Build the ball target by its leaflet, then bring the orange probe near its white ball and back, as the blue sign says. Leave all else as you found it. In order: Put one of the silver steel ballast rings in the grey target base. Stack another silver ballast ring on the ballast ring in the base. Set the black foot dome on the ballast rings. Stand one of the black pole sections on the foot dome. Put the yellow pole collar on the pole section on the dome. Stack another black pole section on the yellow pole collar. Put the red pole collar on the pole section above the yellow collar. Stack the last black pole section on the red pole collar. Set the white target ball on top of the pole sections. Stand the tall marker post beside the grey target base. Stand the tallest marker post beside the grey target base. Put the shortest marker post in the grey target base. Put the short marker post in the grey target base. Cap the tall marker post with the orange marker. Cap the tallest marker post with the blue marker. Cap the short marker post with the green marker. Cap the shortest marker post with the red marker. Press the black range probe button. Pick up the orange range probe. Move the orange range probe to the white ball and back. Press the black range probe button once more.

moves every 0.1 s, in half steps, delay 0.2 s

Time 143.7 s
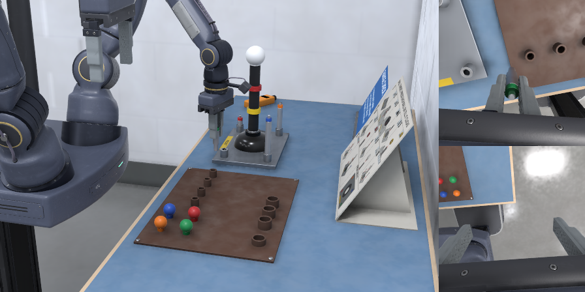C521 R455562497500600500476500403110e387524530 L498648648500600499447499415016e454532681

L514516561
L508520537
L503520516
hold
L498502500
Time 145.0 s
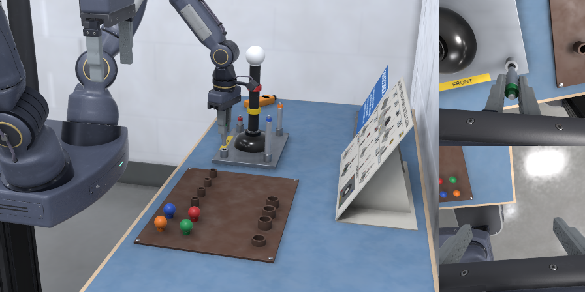C521 R455562497500600500476500403110e387524530 L504653670500600500447500415016e456535686

L498508502
L498516502
L498522502
L498522500
L498522500e516514505
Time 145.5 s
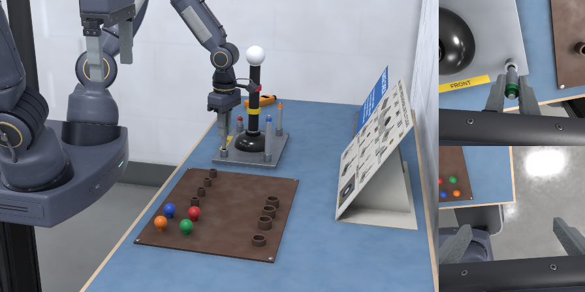C521 R455562497500600500476500403110e387524530 L503656670500600500447500415016e457536686

L498522500e516514505
L498518500e514512503
L498512500500500500522e512508501
hold
L498502500
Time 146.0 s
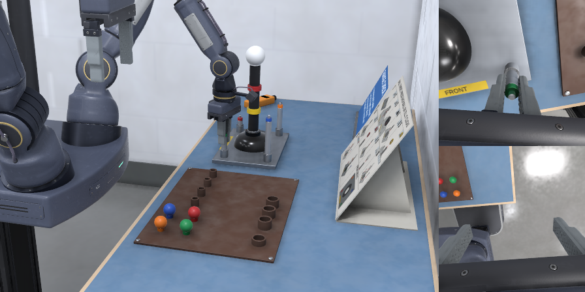C521 R455562498500600500476500403110e387524530 L504661670500600500447500415016e461539687

L498500500
hold
hold
hold
hold
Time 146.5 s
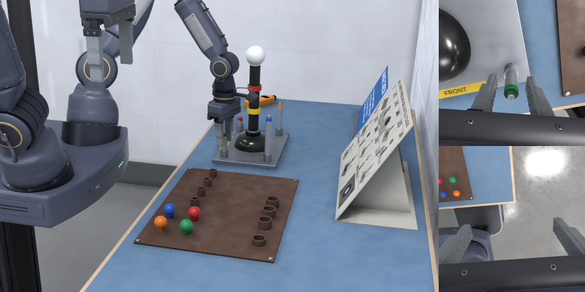C521 R455562497500600500476500403110e387524530 L503662670500600500447500415038e461539687

hold
L500486500
L498468500
L496442498
L494422492500500500514
L491416475500502500500
L485424457
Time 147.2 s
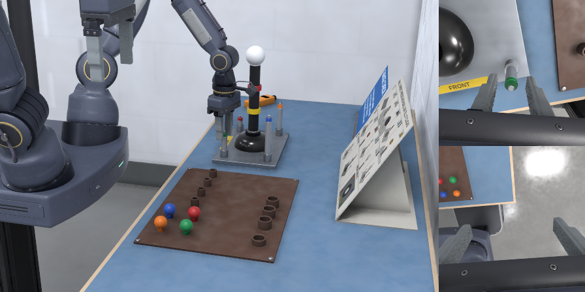C521 R455562497500600500476500403110e387524530 L503657670500600500447500415038e456536687

L476444434500502500500
L469464414500504500500
L466488404500506500500
L464506398500506500500
L462518400500506500500
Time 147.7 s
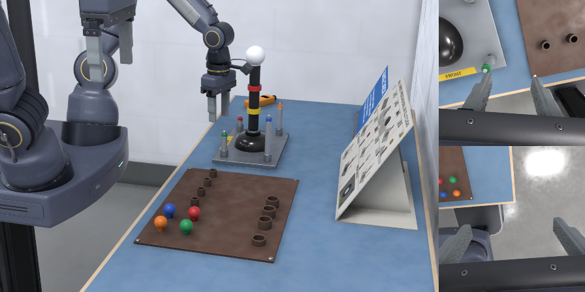C521 R455562497500600500476500403110e387524530 L500638658501600500445500416052e445529683

L462522396498506500500
L464526400498506500500
L464530400498508500500
L462532400498508502500
L464530402498508500500
